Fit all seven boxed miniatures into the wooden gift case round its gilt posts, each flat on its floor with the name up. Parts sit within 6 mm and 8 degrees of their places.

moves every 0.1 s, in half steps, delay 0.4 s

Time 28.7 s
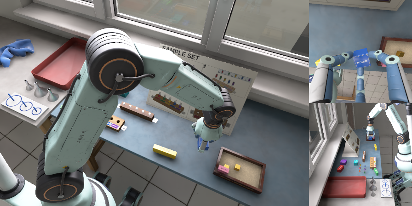C551 R557684347502600507559504419043t500471647i526514646m474515646e485572331

R566504445503522500500
R547506460501516498500
R526512480
R508518493
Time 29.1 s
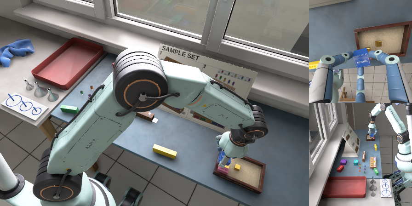C551 R575684332503600508541506409043t500471647i526514647m475515647e497579325

Ri494497498
R499504502
hold
hold
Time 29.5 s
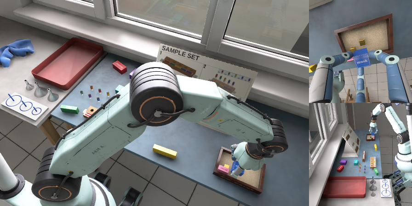C551 R582687327504600509535507407043t500471647i526514647m475515647e503584322

R500504500499502502500
R500508500
R502512501499502502500
R500512500
R500512500
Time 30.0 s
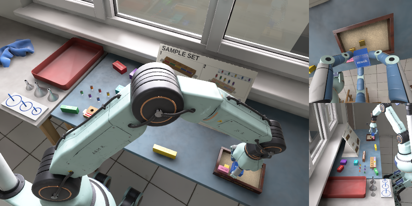C551 R582688327504600509535507407043t500471647i526515646m474515647e503584323

R500514500
R500514500
R500512500m504496498
R500508500
